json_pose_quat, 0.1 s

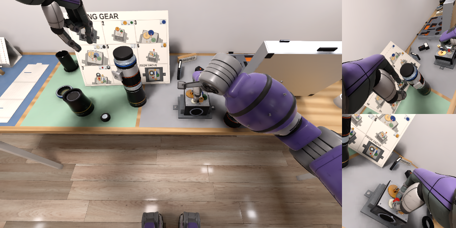R 484 -92 113, 0 0 -100, 100 -1 0, 2, tips 16 35 125, 16 60 126, 6 45 65, -10 42 57. L 481 220 323, 0 0 -100, -87 50 0, 11, tips 15 -28 124, 15 -65 126, 6 -44 74, -10 -40 66. Base. Head 0 57. Camera 138 0 525, 54 0 -84, 0 -100 0
{"right": {"position": [0.484, -0.092, 0.113], "rotation": [0.002, -0.711, -0.703, 0.000], "gripper": 0.002, "thumb": [0.016, 0.035, 0.125], "index": [0.016, 0.060, 0.126], "middle": [0.006, 0.045, 0.065], "ring": [-0.010, 0.042, 0.057]}, "left": {"position": [0.481, 0.220, 0.323], "rotation": [0.002, -0.501, 0.866, -0.001], "gripper": 0.011, "thumb": [0.015, -0.028, 0.124], "index": [0.015, -0.065, 0.126], "middle": [0.006, -0.044, 0.074], "ring": [-0.010, -0.040, 0.066]}, "base": [0.000, 0.000, 0.000], "head": [0.000, 0.996]}

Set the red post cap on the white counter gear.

{"right": {"thumb": [0.016, 0.034, 0.125], "index": [0.016, 0.061, 0.126], "middle": [0.006, 0.044, 0.065], "ring": [-0.010, 0.042, 0.058]}, "left": {"gripper": 0.012, "index": [0.015, -0.065, 0.125], "ring": [-0.010, -0.040, 0.065]}, "head": [0.002, 0.996]}
